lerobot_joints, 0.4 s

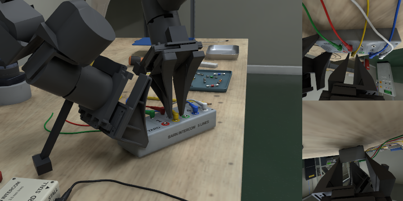R joints 6 2 139 -2 49 -35, 397 -173 29, 43 70 -57, -84 54 2, 65. L joints 45 46 59 39 86 -5, 456 -108 54, 35 -46 -81, 78 62 -1, 19. Camera 608 -634 272, -33 88 -34, 94 33 -4
{"right_j1.pos": 5.9, "right_j2.pos": 1.8, "right_j3.pos": 138.6, "right_j4.pos": -1.8, "right_j5.pos": 49.4, "right_j6.pos": -35.1, "right_grip.pos": 86, "left_j1.pos": 45.0, "left_j2.pos": 46.4, "left_j3.pos": 59.2, "left_j4.pos": 39.1, "left_j5.pos": 85.7, "left_j6.pos": -4.8, "left_grip.pos": 25}

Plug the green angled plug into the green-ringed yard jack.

{"right_j1.pos": 5.9, "right_j2.pos": 1.8, "right_j3.pos": 138.6, "right_j4.pos": -1.8, "right_j5.pos": 49.4, "right_j6.pos": -35.1, "right_grip.pos": 73, "left_j1.pos": 45.0, "left_j2.pos": 46.0, "left_j3.pos": 59.1, "left_j4.pos": 39.6, "left_j5.pos": 86.7, "left_j6.pos": -3.1, "left_grip.pos": 24}
